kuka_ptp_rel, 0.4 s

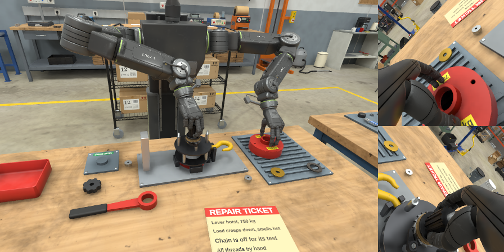R joints 103 25 -113 120 52 -65 92, 462 -1 137, -1 0 -100, 96 28 -1, 27, tips 12 19 104, 20 59 106, 5 59 105, -8 34 49, -18 33 44. L joints 102 77 -129 126 36 -49 74, 450 303 64, 0 0 -100, -100 0 0, 59, tips 13 -4 105, 20 -75 106, 5 -75 105, -8 -34 56, -18 -33 50. Torso joints 705. Base. Camera 1068 -187 508, -84 24 -49, 25 97 4

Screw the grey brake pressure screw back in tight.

R: PTP_REL {A1 11.52, A2 -19.40, A3 -10.33, A4 -12.61, A5 27.69, A6 -7.84, A7 37.78}
R: GRIP(12.3)
R: SET_ring({ring_x 0.1, ring_y 0.9, ring_z -0.6})
R: SET_little({little_x -0.2, little_y 1.0, little_z -0.6})
L: PTP_REL {A1 0.10, A2 -0.01, A3 0.02, A4 0.07, A5 0.11, A6 -0.11, A7 -0.05}
L: GRIP(59.3)
